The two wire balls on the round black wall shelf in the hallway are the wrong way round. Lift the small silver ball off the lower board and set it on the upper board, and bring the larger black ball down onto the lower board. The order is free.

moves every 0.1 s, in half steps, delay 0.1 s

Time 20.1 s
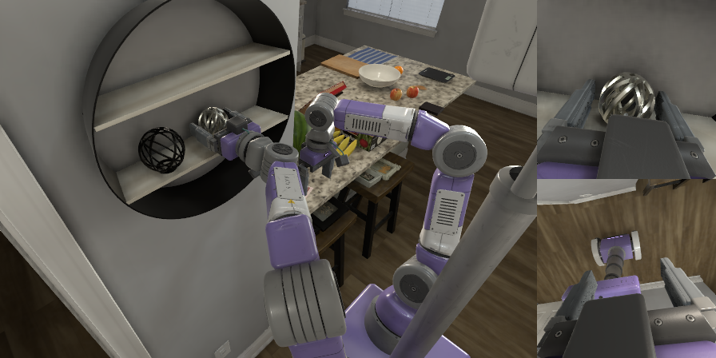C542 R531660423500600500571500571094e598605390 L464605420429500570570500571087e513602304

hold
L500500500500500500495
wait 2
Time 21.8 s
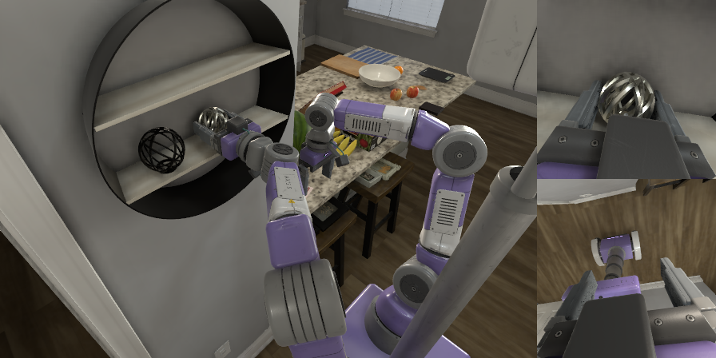C542 R531660423500600500571500570094e598605390 L464605420429500570570500571070e513602304

L500474500
L500478500
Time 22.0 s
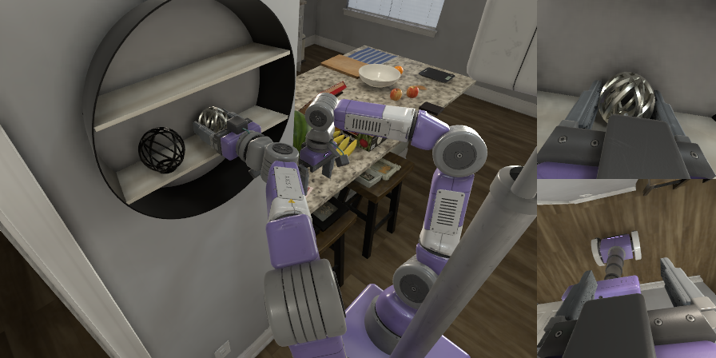C542 R531660423500600500571500570094e598605390 L464604420429500570570500571070e513602304

hold
L500498500
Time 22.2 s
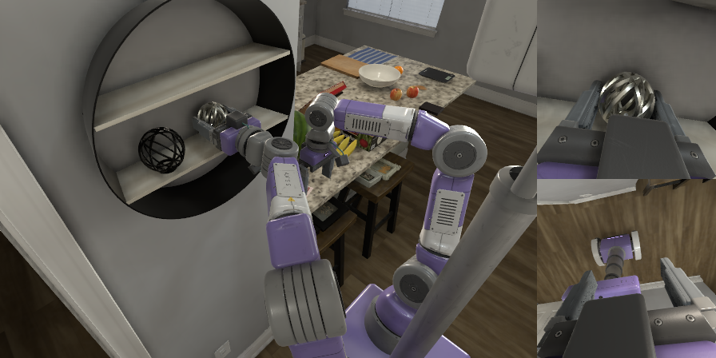C542 R531660423500600500571500570094e598605390 L464602420429500570570500571070e513602304

hold
L503500497
L515500484
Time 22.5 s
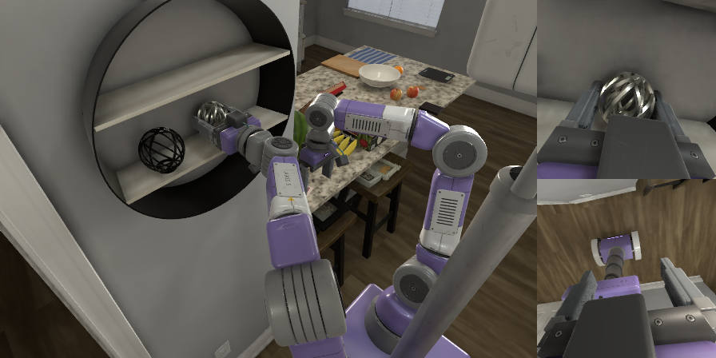C542 R531660423500600500571500571094e598605390 L464602420429500570570500571070e513602304

L531498468
L550496451
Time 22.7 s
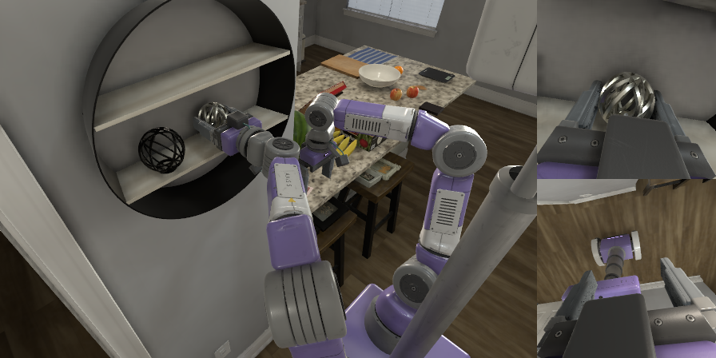C542 R531660423500600500571500570094e598605390 L466602418429500570570500571070e513601300

L564492436
L568476432
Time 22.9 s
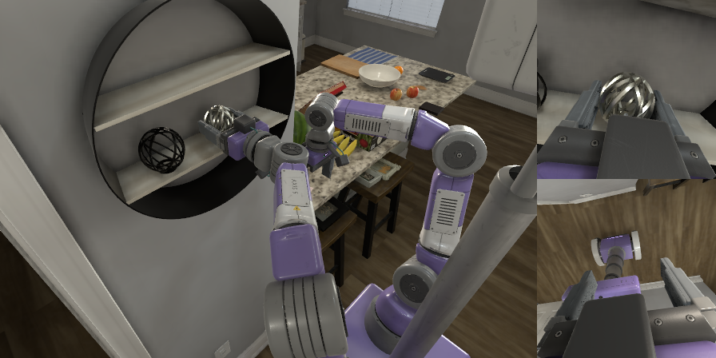C542 R531660423500600500571500571094e598605390 L472601412429500571571500571070e513602293

L563454435
L546426452
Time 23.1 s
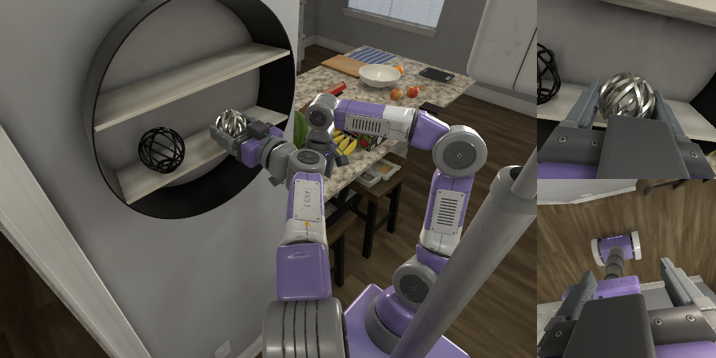C542 R531660423500600500571500570094e598605390 L479598404429500571571500571070e513602287

L527404473
L512394489
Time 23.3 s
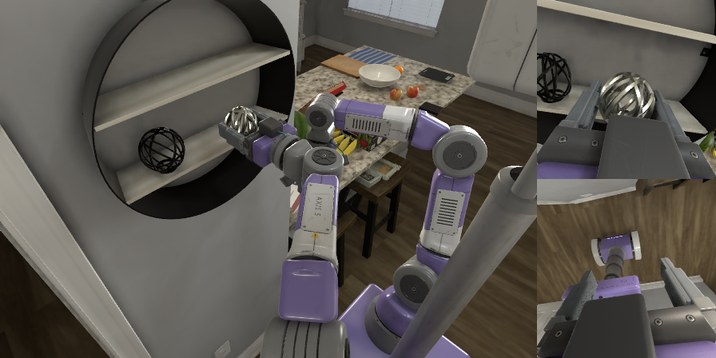C542 R531660423500600500571500570094e598605390 L483589399429500570570500571070e513603286

L500394500
L487396510
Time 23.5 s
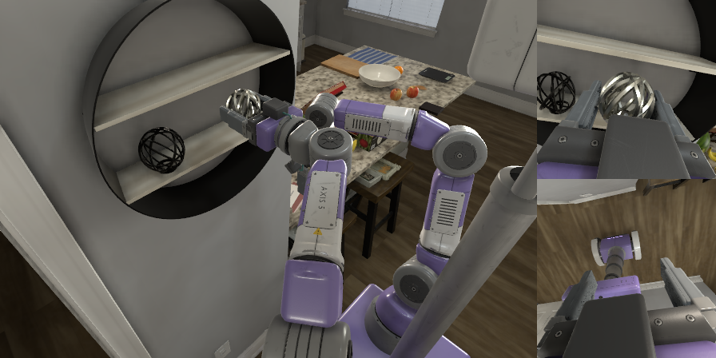C542 R531660423500600500571500570094e598605390 L484577399429501570570500571070e514602289

L473404524
L454432545e519494569
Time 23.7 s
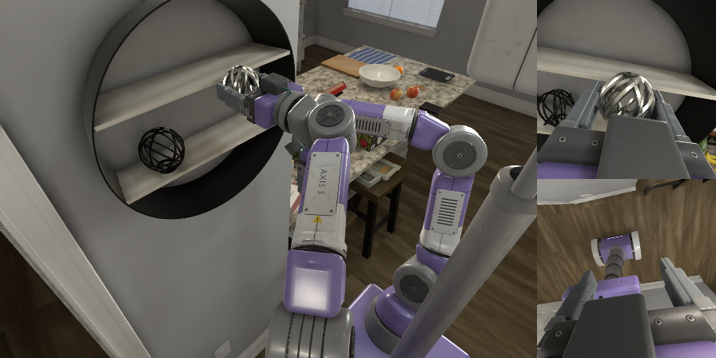C542 R531660423500600500571500570094e598605390 L483567400429501570570500571070e516601295

L437462562
L441484560
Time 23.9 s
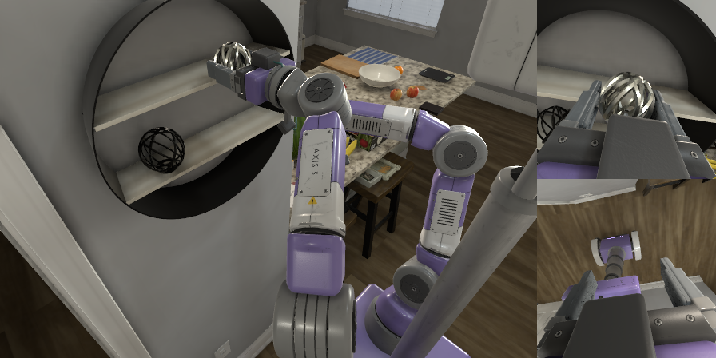C542 R531660423500600500571500570094e598605390 L477560406429501570570500571070e518601304

L448498548
L465504531
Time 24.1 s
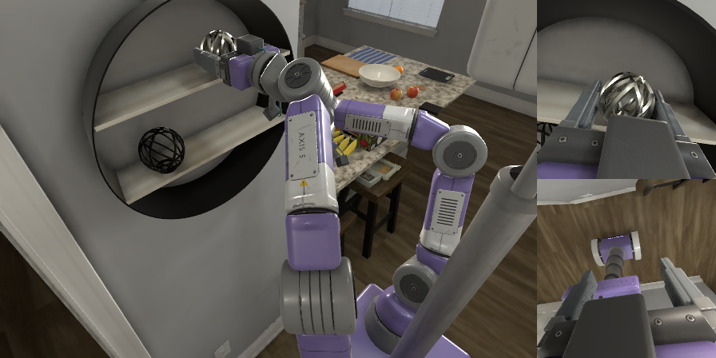C542 R531660423500600500571500570094e598605390 L471560412429501570570500571070e517601310

L478510518
L490516510
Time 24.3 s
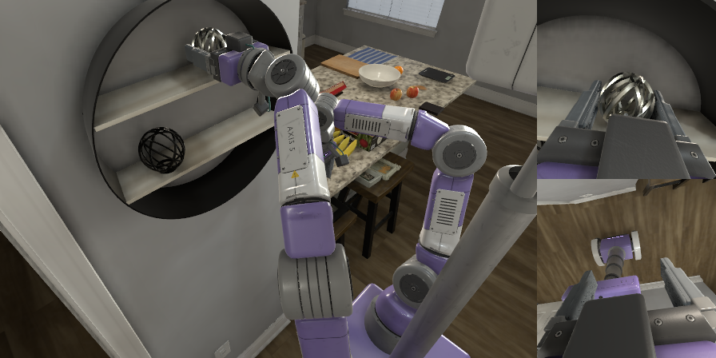C542 R531660423500600500571500570094e598605390 L467560415429500570570500571070e517602312

L495520506
L497514503
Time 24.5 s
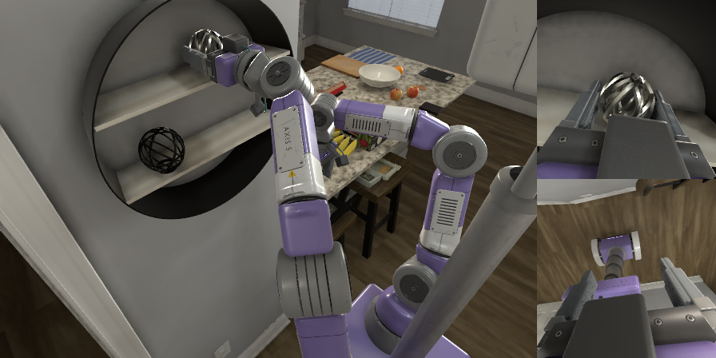C542 R531660423500600500571500570094e598605390 L466562416429500570570500571070e517602312

hold
hold
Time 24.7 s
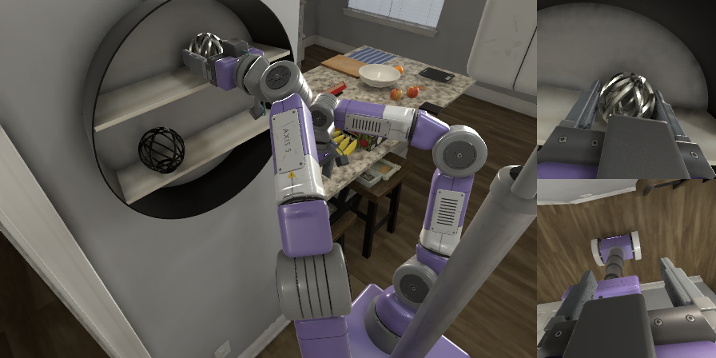C542 R531660423500600500571500570094e598605390 L466563416429500570570500571070e517602311

L500504500500500500517
hold
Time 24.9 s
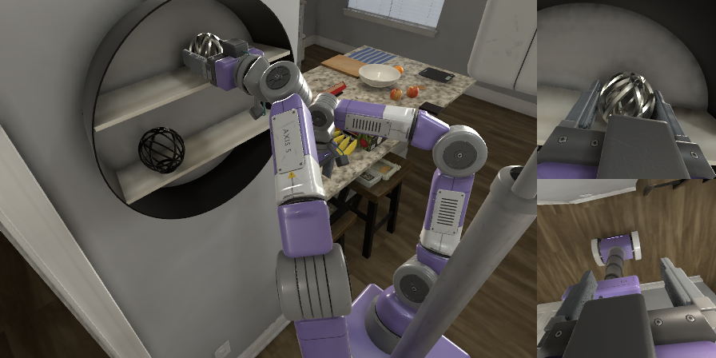C542 R531660423500600500571500570094e598605390 L466563416429499571571500571070e517602311

hold
hold
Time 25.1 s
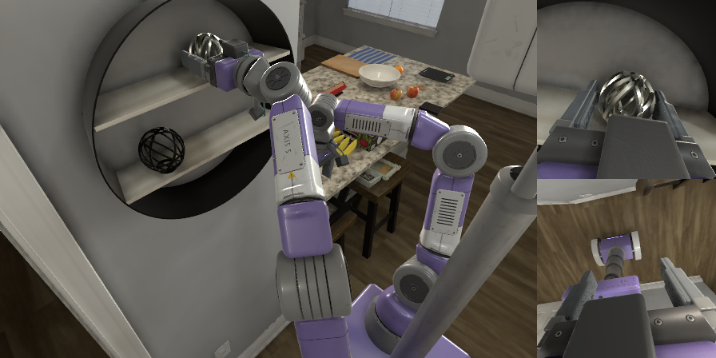C542 R531660423500600500571500571094e598605390 L466563416429500570570500571087e517602311

L503500497
L512498489
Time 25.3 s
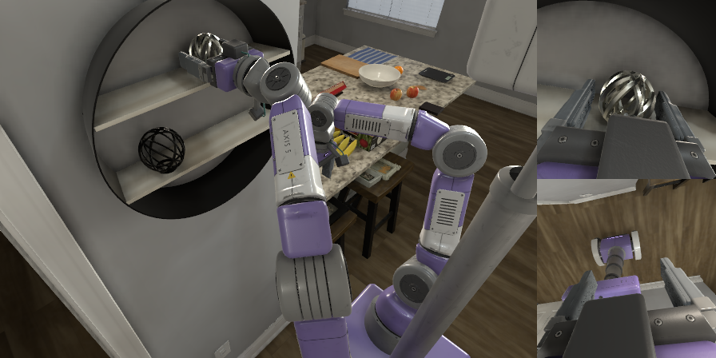C542 R531660423500600500571500571094e598605390 L466563416429500571570500571087e517602311

L523498475
L538498459
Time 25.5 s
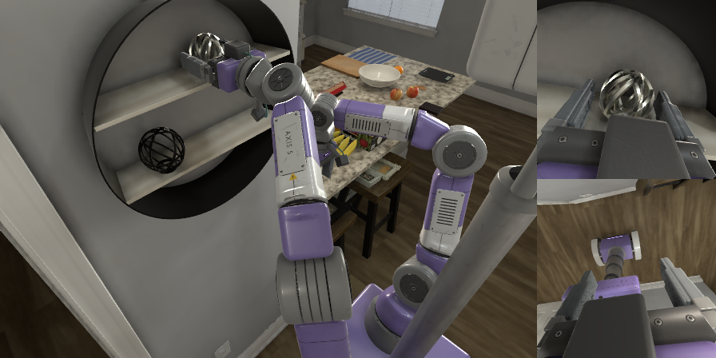C542 R531660423500600500571500570094e598605390 L469563414429500570570500571087e517601308

L553498447
L562498439
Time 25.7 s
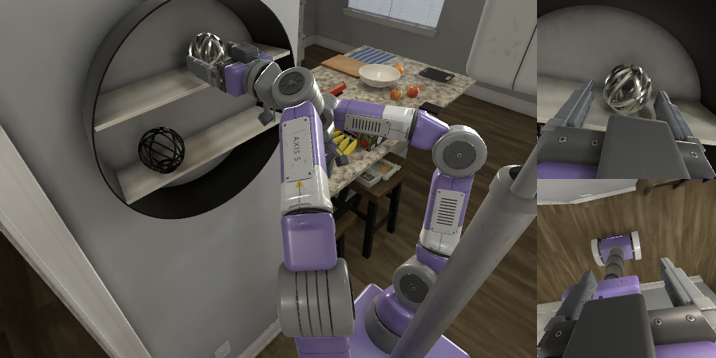C542 R531660423500600500571500570094e598605390 L474563408429499571571500571087e517601302

L564500436
L562500439
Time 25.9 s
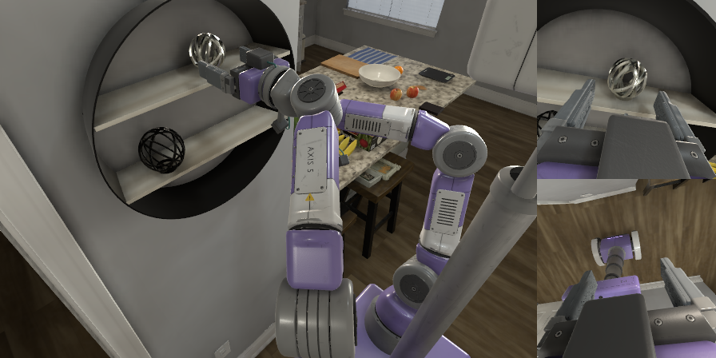C542 R531660423500600500571500570094e598605390 L481563401429499571571500571087e516601295

L554500446
L540498460
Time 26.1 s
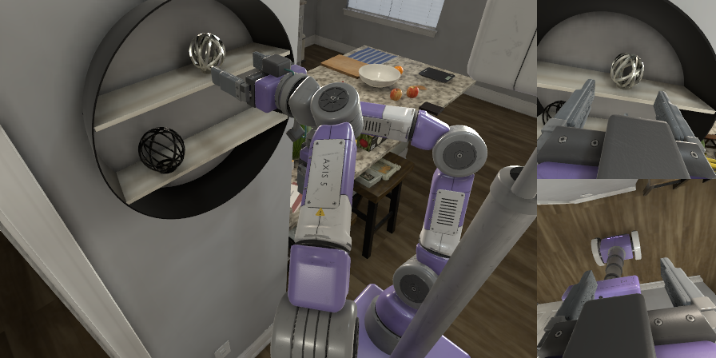C542 R531660423500600500571500570094e598605390 L487563395429499571571500571087e516601290

L526498474
L512500489
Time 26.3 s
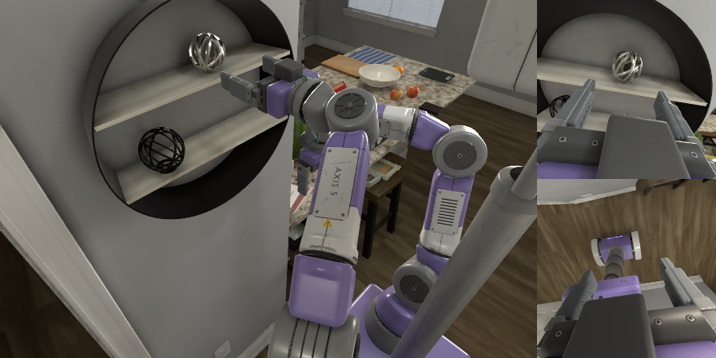C542 R531660423500600500571500570094e598605390 L490563392429499570570500571087e515602289

hold
hold
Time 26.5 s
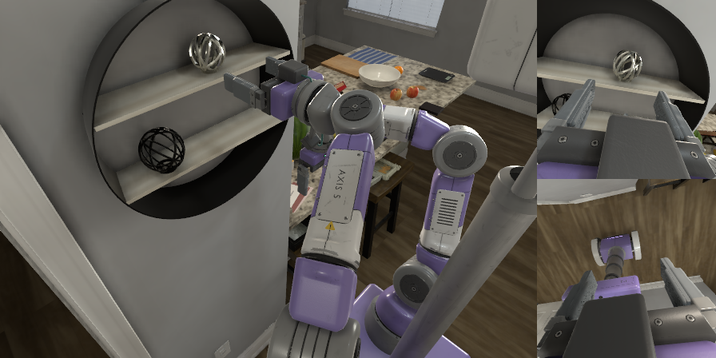C542 R531660423500600500571500570094e598605390 L491563392429499571571500571087e515602288

hold
L500500500
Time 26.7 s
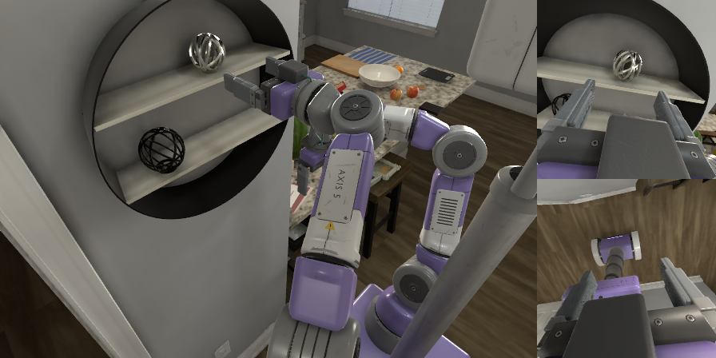C542 R531660423500600500571500570094e598605390 L491563392429500571571500571087e515602288

hold
hold
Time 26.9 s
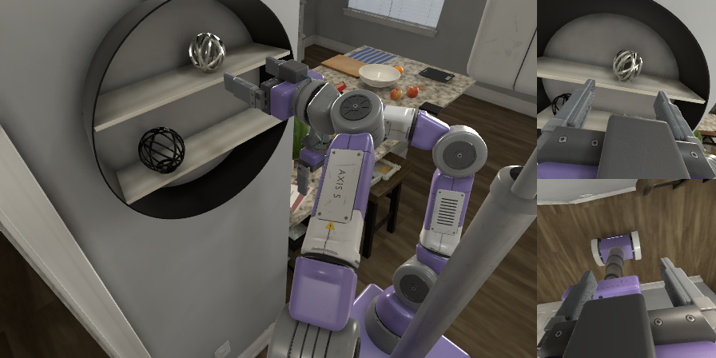C542 R531660423500600500571500570094e598605390 L491563392429500570570500571087e515602288

hold
hold
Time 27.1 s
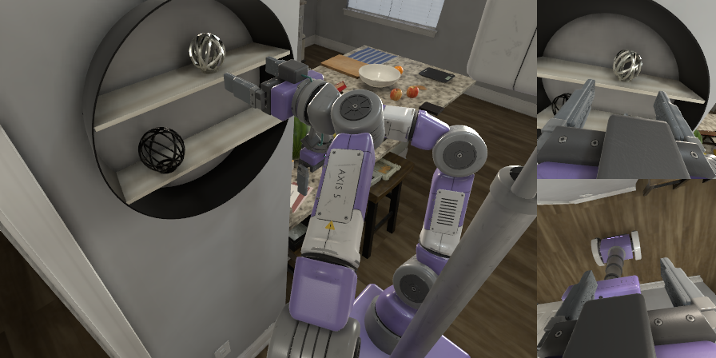C542 R531660423500600500571500570094e598605390 L491563392429500570570500571087e515602288

done
